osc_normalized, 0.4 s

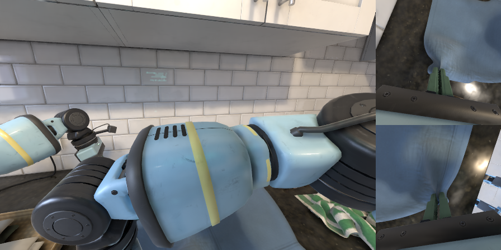R 394 84 956, 12 -16 -98, -78 -62 1, 7. L 671 292 991, 14 -31 -94, -91 -41 0, 4. Base. Head 0 15. Camera 231 0 1284, 97 0 -26, 0 -100 0

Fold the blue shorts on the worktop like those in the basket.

[0.033, -0.031, 0.108, 0.156, 0.109, -0.041, 0.92, 0.056, -0.080, 0.224, 0.183, -0.074, 0.016, 0.99, 0.000, 0.000, 0.000, 0.000, 0.000]
